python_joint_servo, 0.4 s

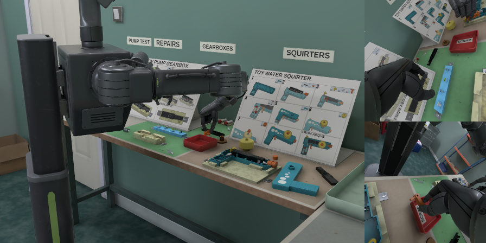R joints 89 5 -104 63 133 -80 -98, 470 54 888, 0 0 -100, -85 53 0, 0, tips 12 31 105, 13 48 106, 5 38 53, -9 35 47, -18 35 43. L joints 114 101 -117 135 70 -56 25, 395 336 938, 0 0 -100, -97 25 0, 20, tips 13 -17 104, 13 -62 105, 5 -37 62, -8 -34 55, -18 -33 50. Torso joints 680. Base. Camera -143 -1136 1323, 37 88 -29, 92 -39 -1
right.servo_j([1.555, 0.092, -1.812, 1.106, 2.323, -1.394, -1.712])
right.gripper.move(0.000)
right.move_thumb(0.012, 0.031, 0.105)
right.move_index(0.013, 0.048, 0.106)
right.move_middle(0.005, 0.038, 0.053)
right.move_ring(-0.009, 0.035, 0.047)
right.move_little(-0.018, 0.035, 0.043)
left.servo_j([1.984, 1.758, -2.038, 2.352, 1.217, -0.982, 0.433])
left.gripper.move(0.020)
left.move_thumb(0.013, -0.017, 0.104)
left.move_index(0.013, -0.062, 0.105)
left.move_middle(0.005, -0.037, 0.062)
left.move_ring(-0.008, -0.034, 0.055)
left.move_little(-0.018, -0.033, 0.050)
torso.move(0.680)
base.move(0.000, 0.000, 0.000)

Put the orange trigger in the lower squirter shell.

right.servo_j([1.556, 0.089, -1.813, 1.105, 2.323, -1.393, -1.710])
right.move_thumb(0.014, 0.043, 0.100)
right.move_index(0.015, 0.036, 0.102)
right.move_middle(0.005, 0.038, 0.052)
right.move_ring(-0.009, 0.036, 0.047)
left.servo_j([1.984, 1.762, -2.038, 2.351, 1.219, -0.980, 0.428])
left.move_index(0.013, -0.061, 0.105)
left.move_little(-0.018, -0.033, 0.049)
base.move(0.013, -0.037, -0.025)
